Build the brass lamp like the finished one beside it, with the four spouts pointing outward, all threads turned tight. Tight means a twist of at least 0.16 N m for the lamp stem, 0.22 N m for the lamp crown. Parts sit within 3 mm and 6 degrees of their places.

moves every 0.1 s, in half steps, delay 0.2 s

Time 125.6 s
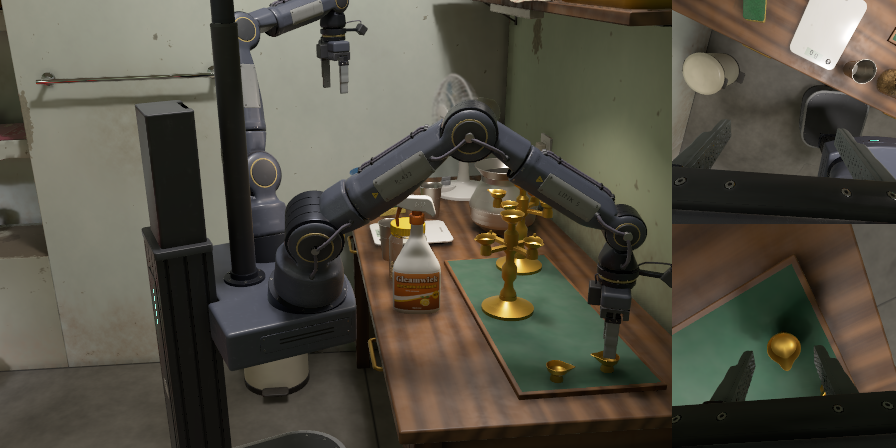C519 R614660542500600500467500405062e548559554 L490570739500600500540500408110e432528688

R499520499
R499542499
R499546499
R500532500
R497516500
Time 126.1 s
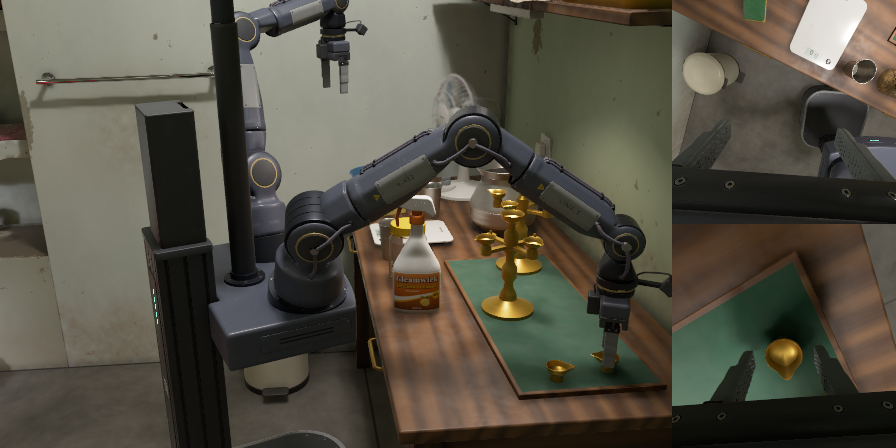C519 R614667541500600500467500405062e551563553 L490570739500600500540500408110e432528688

hold
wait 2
R499498499500500500460
R500498500500500500460
R499500501500500500460
R497500500
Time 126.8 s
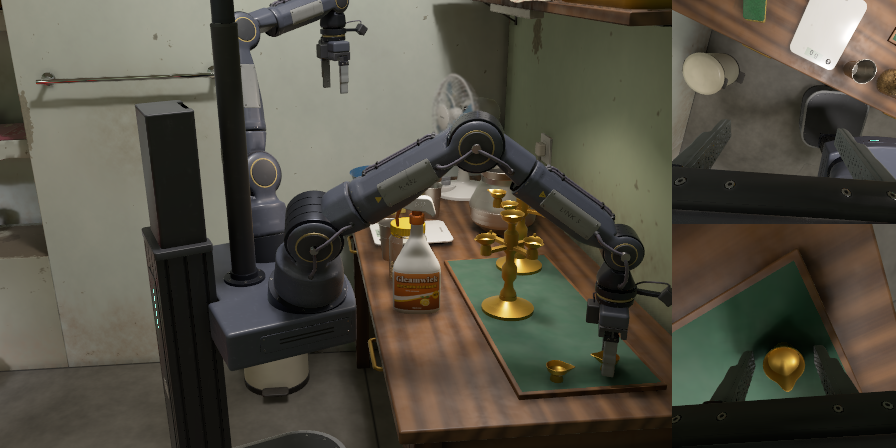C519 R614669541500600500467500405062e552564553 L490570739500600500540500408110e432528688

R499498499500500500460
R499498499501500499460
R497498500501500499490
R497498500500500500490
R500498500500500500490
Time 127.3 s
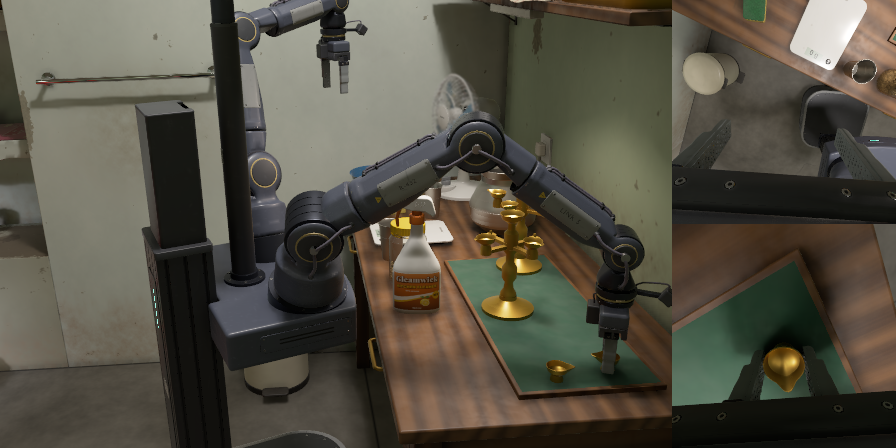C519 R614670541500600500467500405039e551564553 L490570739500600500540500408110e432528688

hold
hold
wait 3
R497464500500502500500
R492428506500504500500
R476408524499510499500
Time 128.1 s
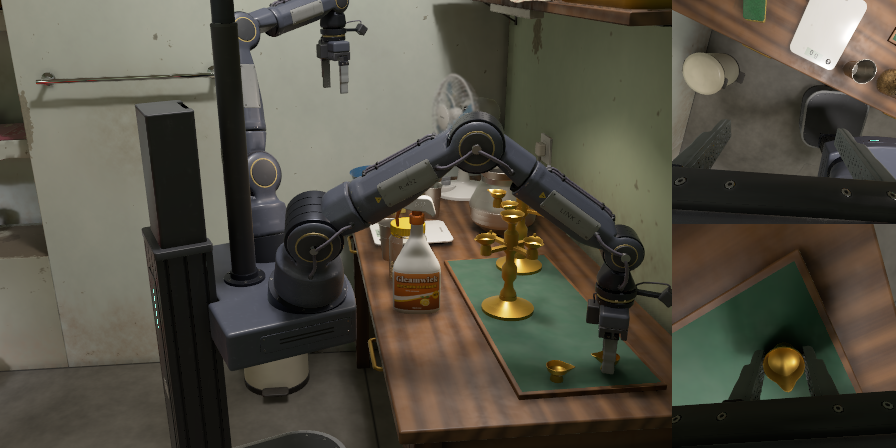C519 R614669542500600501467500406039e551563553 L490570739500600500540500408110e432528688

R459404547500518500500
R445406561500524500500
R438414568499524501500
R436418569500522503500
R436418569501522501500
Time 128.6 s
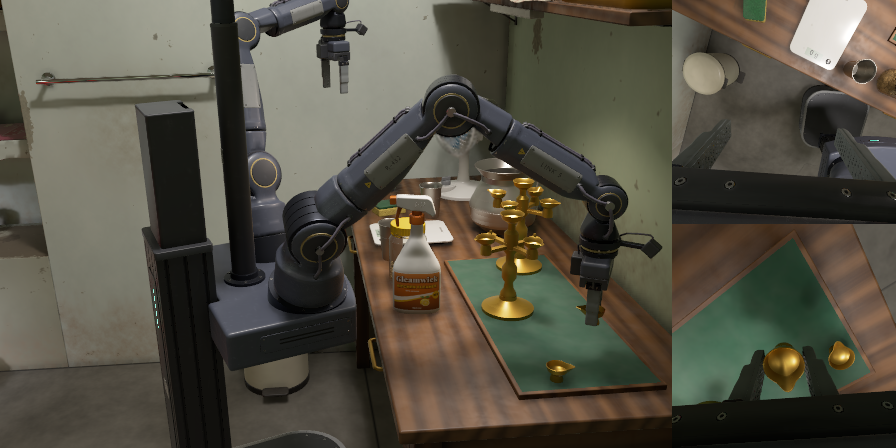C519 R604644552501600500453500412039e535543559 L490570739500600500540500408110e432528688

R435418571500524500500
R435418571500524500500
R436418569501522501500
R439420572500522503500
R445428580499524501500
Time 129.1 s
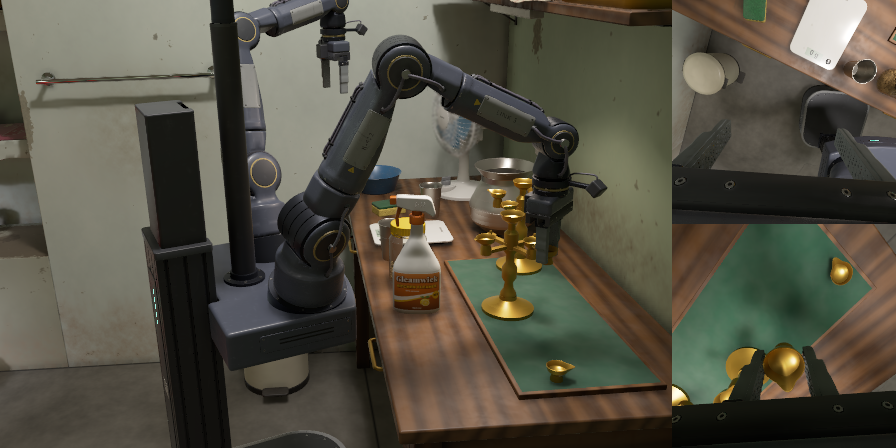C519 R587622572501600500435501424039e514530560 L490570739500600500540500408110e432528688

R452438593500524500500
R467458606501524501500
R481480617501522501500
R493504620500522500500
R497522613501524499500
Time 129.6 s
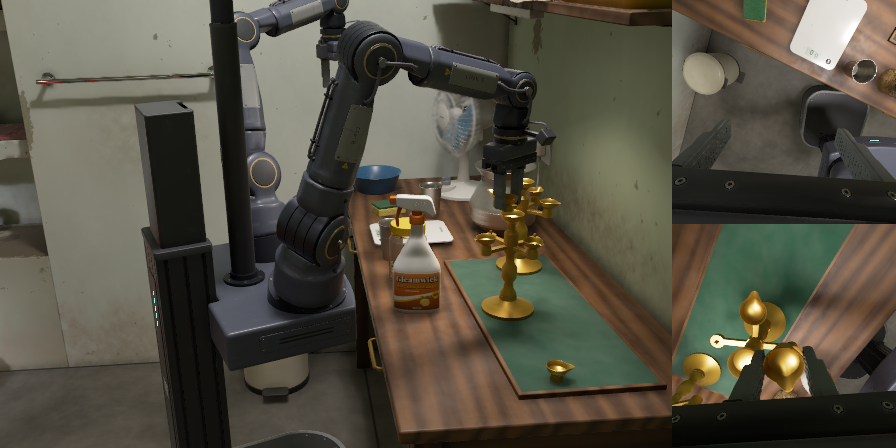C519 R575606598500600500420500440039e508527565 L490570739500600500540500408110e432528688

R497554579501522499500
R497584545501520499500
R499582516503514500500
R500564500503508500500
R499534496
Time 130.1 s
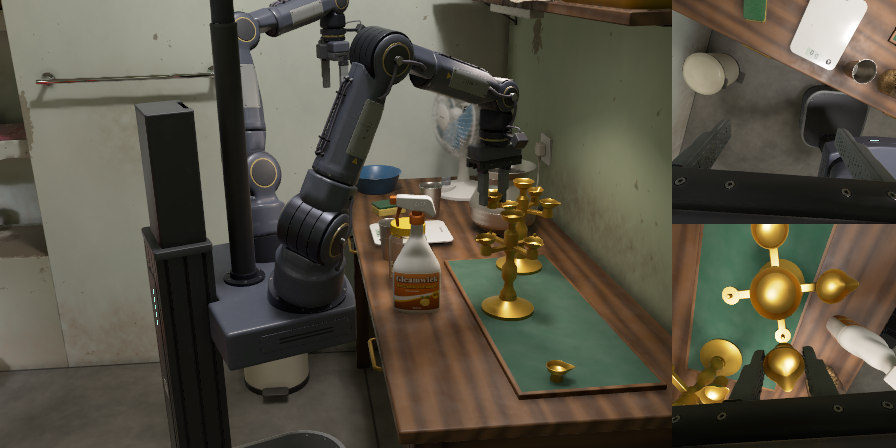C519 R574620620500600499410500457039e514531581 L490570739500600500540500408110e432528688

R499510496
hold
hold
R499502499
R499506499
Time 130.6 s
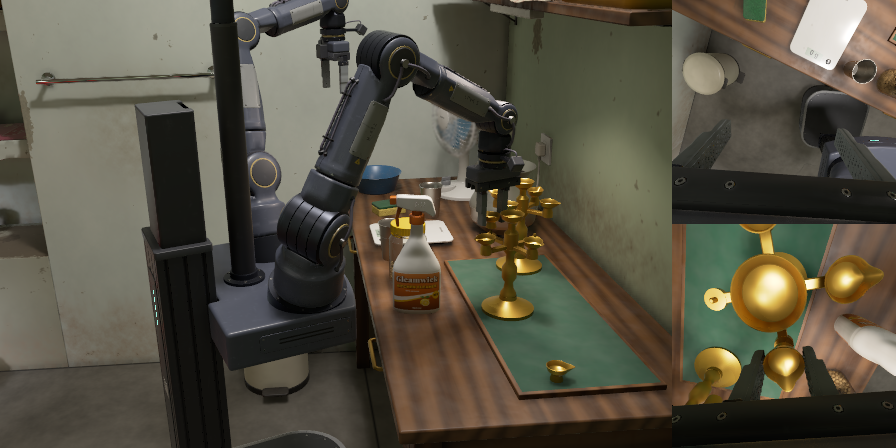C519 R574626620500600500409500459039e516532582 L490570739500600500540500408110e432528688

R499508499
R499510499
R499516499
R499516499
R499510499
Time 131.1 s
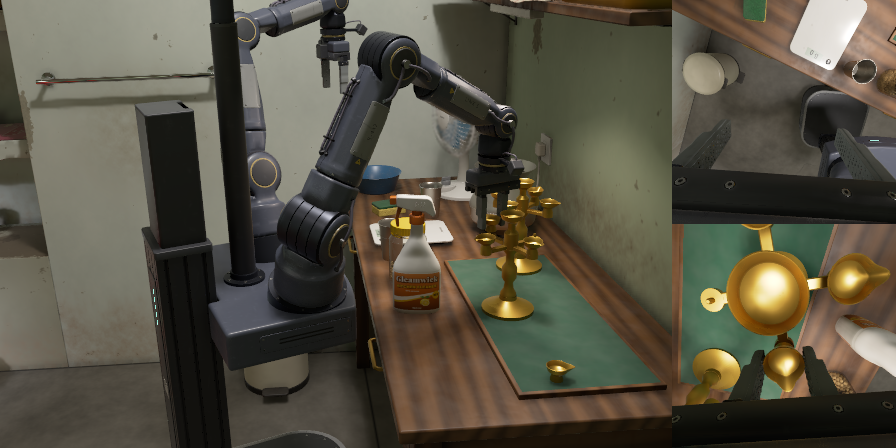C519 R574630620500600500409500459039e517532583 L490570739500600500540500408110e432528688

hold
hold
R499500499500500500518
hold
hold
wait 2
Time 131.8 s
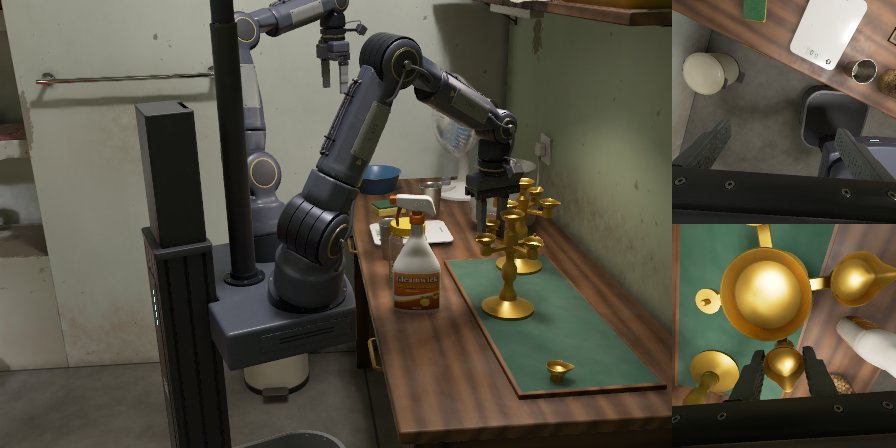C519 R574631620500600500409500459048e517533583 L490570739500600500540500408110e432528688

hold
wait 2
R500468497500498500506
R499434496500496500500
R499408490500488500500
R503400477500478500500
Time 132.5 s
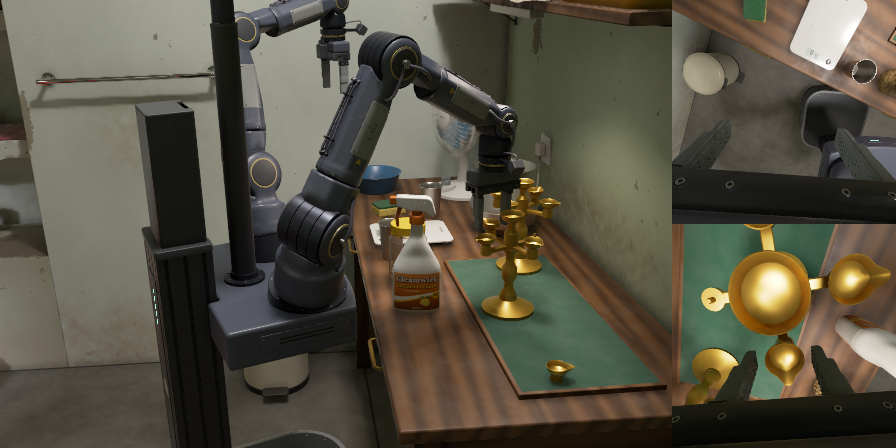C519 R574624620500600500409500458057e515531581 L490570739500600500540500408110e432528688

R509416443500472500500
R514448410500472500500
R519480391499474501500
R517504387499474501500
R516526388500472500500
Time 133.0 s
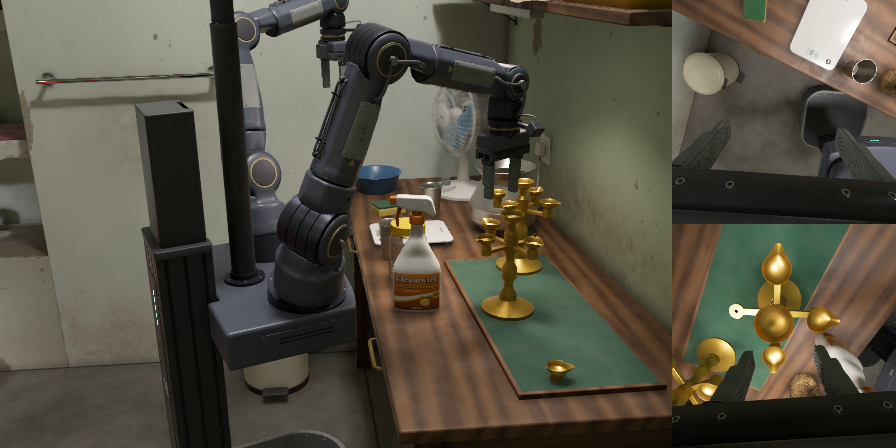C519 R577606603500600500422500438063e510528567 L490570739500600500540500408110e432528688

R516542394499472499500
R516560400499472499500
R514572410500472500500
R513574414500472500500
R513574411500472500500
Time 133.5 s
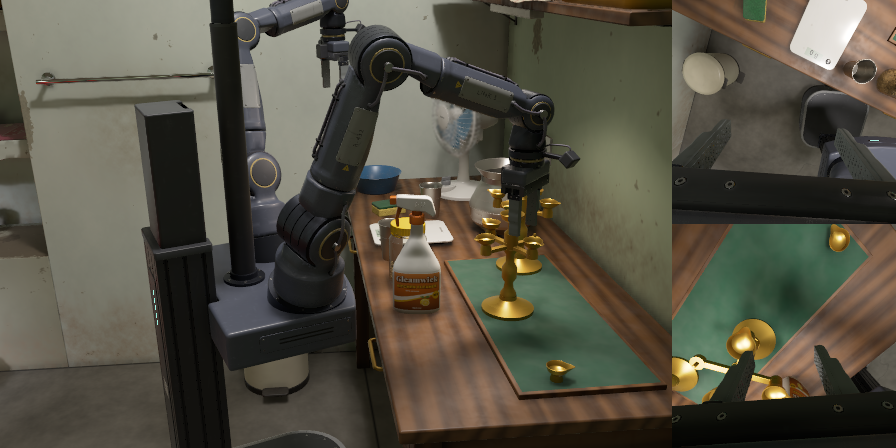C519 R582620575500600500441500419063e512529558 L490570739500600500540500408110e432528688

R513574414500474500500
R513576411499472499500
R514574412499472499500
R513574411500472500500
R513574417501474499500
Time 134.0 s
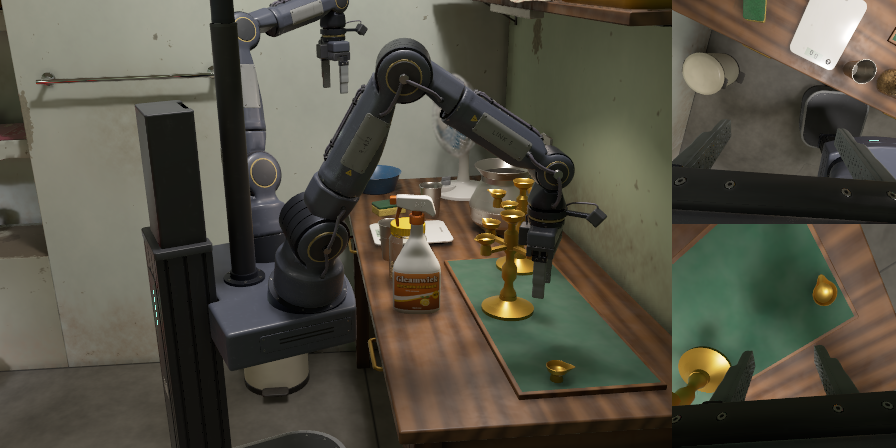C519 R586641551500600500464500407063e523535554 L490570739500600500540500408110e432528688

R511568429500476497500
R506560452499484499500
R501550476500492500500
R500526492500496500500
hold
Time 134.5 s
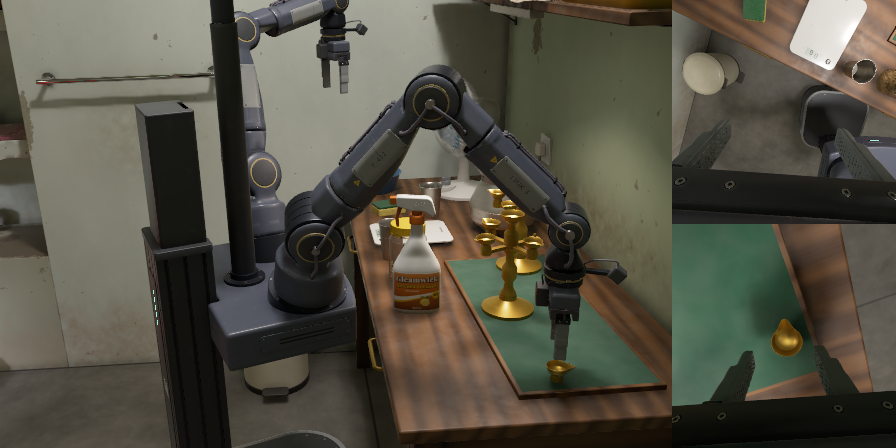C519 R588659535500600500481500402063e534545548 L490570739500600500540500408110e432528688

hold
hold
hold
R497522500
R497544500
R500546500
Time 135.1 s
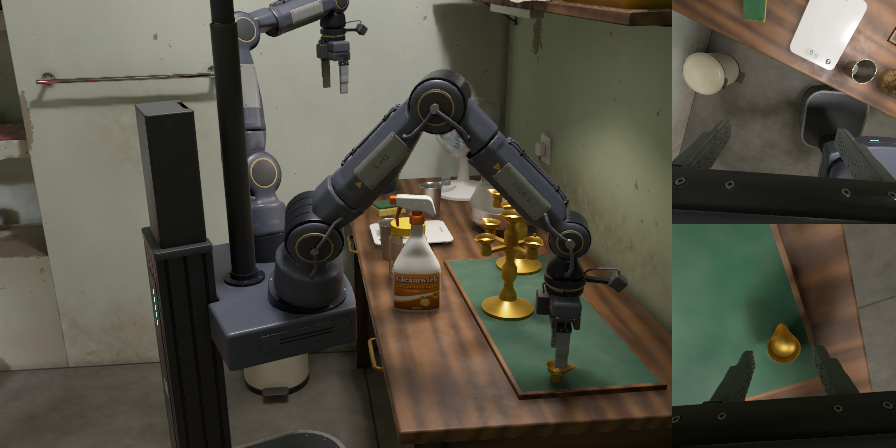C519 R588662534500600500482500402063e536546547 L490570739500600500540500408110e432528688

R500532500
R497516500
hold
hold
R500498500
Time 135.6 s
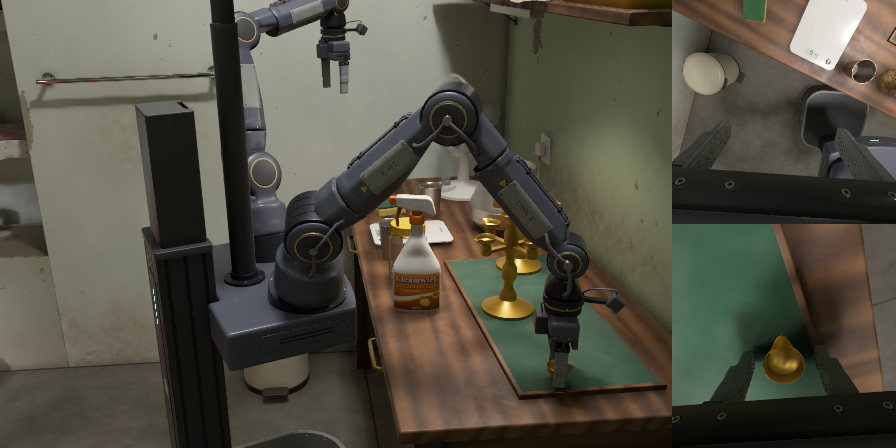C519 R588669534500600500482500402063e540551547 L490570739500600500540500408110e432528688

R500498500500500500460
R499498499500500500460
R499498499500500500460
hold
R499498501500500500460
R499500501499500499460
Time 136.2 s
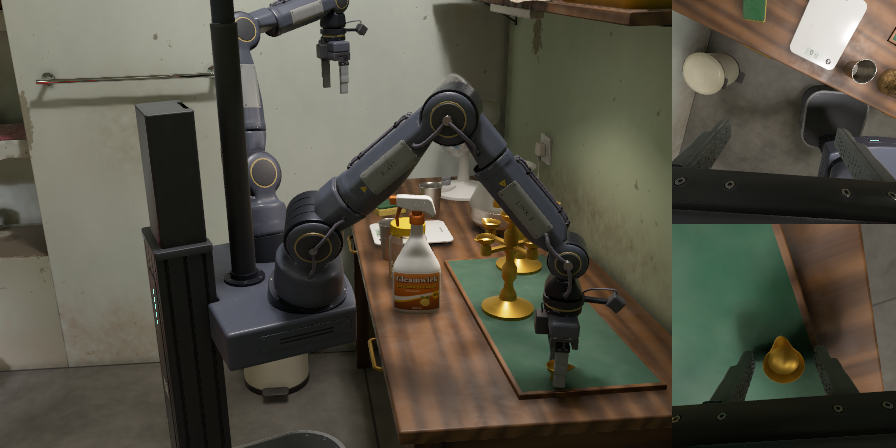C519 R588669534500600500482500402053e540551547 L490570739500600500540500408110e432528688

R499500499499500499490
R499498499500500500490
R499498499500500500490
hold
hold
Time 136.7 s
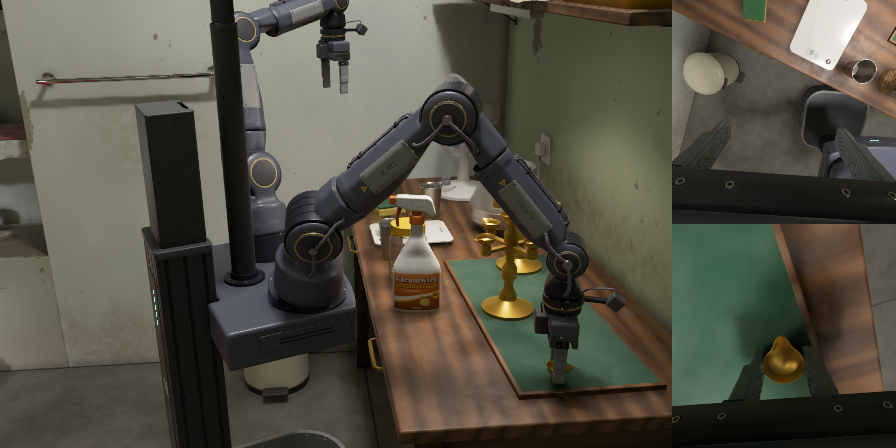C519 R589669534500600499482499402039e540550547 L490570739500600500540500408110e432528688

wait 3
R499466501
R500432508500496500500
R511412534500488500500
R523412562501480501500
R532418581501478501500
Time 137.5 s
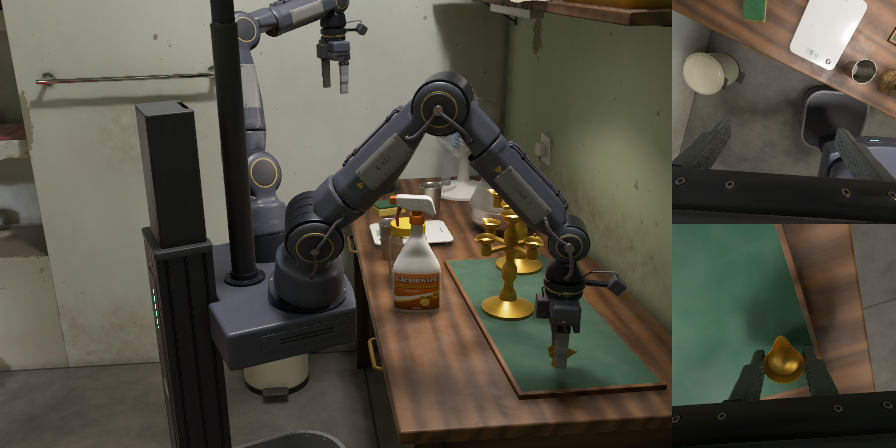C519 R590657538500600500486500401039e534544549 L490570739500600500540500408110e432528688

R535426589500478500500
R535430592500476500500
R535432595500476500500
R538432595500476500500
R535432595501476499500
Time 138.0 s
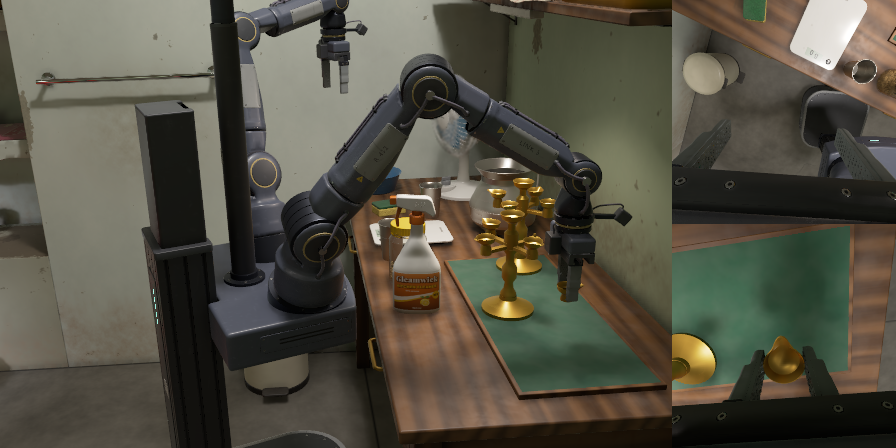C519 R600636562500600500508500400039e531540557 L490570739500600500540500408110e432528688

R527436600501476499500
R514446608500476500500
R491464610500476500500
R471480613500476500500
R460494610500478500500
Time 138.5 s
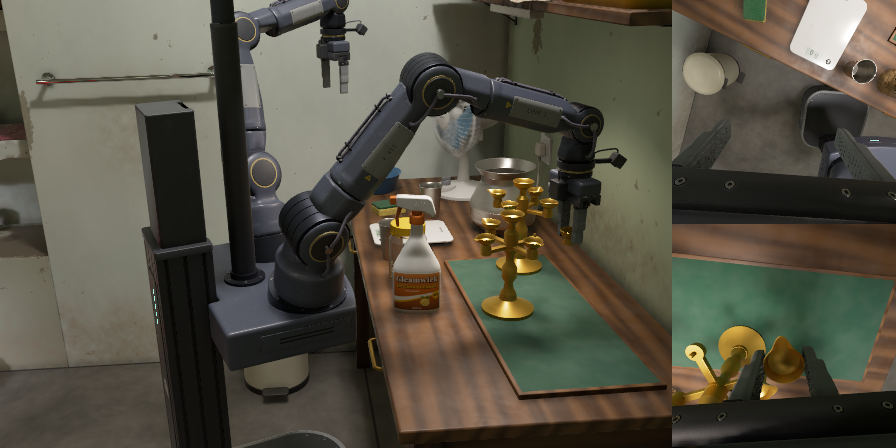C519 R605622591500600500531500405039e533541568 L490570739500600500540500408110e432528688

R459506600503480500500
R469522571503486500500
R483532534500492500500
R491524511
hold
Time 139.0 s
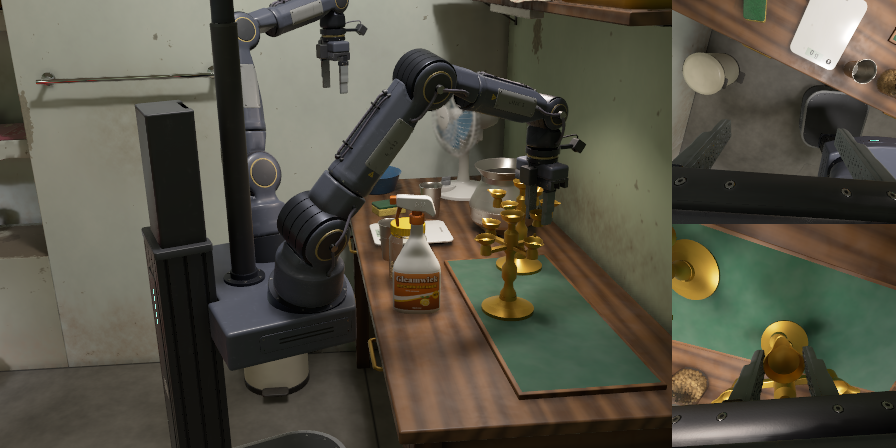C519 R597625613500600500545500411039e532541576 L490570739500600500540500408110e432528688

R499498499
hold
hold
R500502497
R500506497
R499510496
